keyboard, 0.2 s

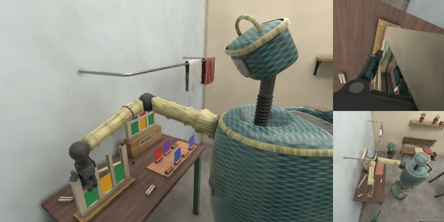R -417 642 719, -7 98 20, -81 -18 55, 42. Base. Camera 801, -1 34 94, 100 3 0

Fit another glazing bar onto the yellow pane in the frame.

> a1 r10
